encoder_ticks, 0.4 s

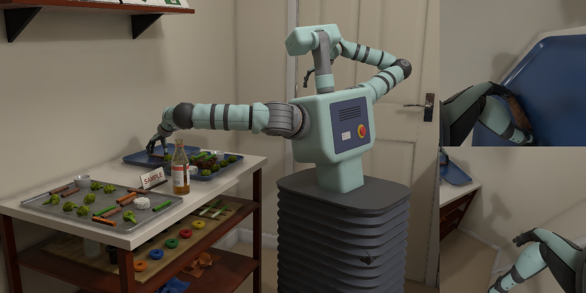R joints 97 124 -49 132 -99 93 -168, 354 -341 277, 0 0 -100, 100 0 0, 81, tips 13 -10 103, 18 89 104, 3 90 105. L joints 87 62 -81 77 81 -66 79, 678 303 19, 0 0 -100, -97 -26 0, 69, tips 13 0 104, 20 -82 105, 6 -82 105. Torso joints 198. Base. Camera -819 1306 508, 72 -65 -25, -67 -74 -2
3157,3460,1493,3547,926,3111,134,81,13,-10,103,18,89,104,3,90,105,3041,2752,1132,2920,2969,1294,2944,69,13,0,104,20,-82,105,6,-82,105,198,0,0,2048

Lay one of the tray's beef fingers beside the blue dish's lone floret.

3157,3460,1493,3547,926,3111,134,81,13,-10,103,18,89,104,3,90,105,3040,2752,1132,2921,2968,1296,2944,75,13,2,104,20,-84,105,6,-85,105,198,0,0,2048
